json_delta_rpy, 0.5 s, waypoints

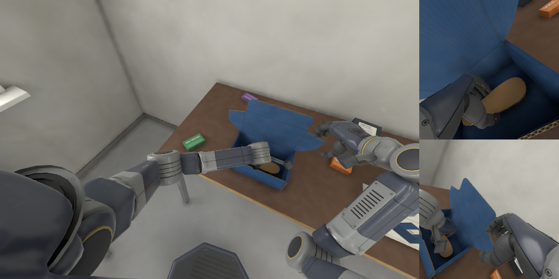R 511 -215 1057, 28 12 -95, 88 35 31, 48, tips 15 15 124, 21 78 125, 4 78 125, -12 79 122, -28 81 110. L 560 -75 806, 0 0 -100, -98 18 1, 50, tips 15 -12 124, 21 -77 125, 4 -77 126, -12 -76 122, -28 -73 109. Base. Camera 106 21 1482, 59 18 -79, 30 -96 0

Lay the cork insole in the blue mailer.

{"right": {"position": {"x": 4.7, "y": -26.0, "z": -14.2}, "rotation": {"roll": -0.2, "pitch": 1.5, "yaw": -4.0}, "grip": 0.60, "thumb": {"thumb_x": 0.0, "thumb_y": -8.0, "thumb_z": 0.0}, "index": {"index_x": 0.0, "index_y": 8.0, "index_z": 0.0}, "middle": {"middle_x": 0.0, "middle_y": 8.0, "middle_z": 0.0}, "ring": {"ring_x": 0.0, "ring_y": 8.5, "ring_z": 0.0}, "little": {"little_x": 0.5, "little_y": 6.5, "little_z": -0.5}}, "left": {"position": {"x": 0.5, "y": 0.4, "z": -7.2}, "rotation": {"roll": -0.1, "pitch": -0.1, "yaw": 0.0}, "grip": 0.37, "thumb": {"thumb_x": -0.5, "thumb_y": -7.5, "thumb_z": -0.5}, "index": {"index_x": 0.5, "index_y": 4.5, "index_z": -0.5}, "middle": {"middle_x": 0.0, "middle_y": 2.0, "middle_z": -0.5}, "ring": {"ring_x": -0.2, "ring_y": 1.6, "ring_z": -0.1}, "little": {"little_x": 0.0, "little_y": 0.2, "little_z": 0.0}}}
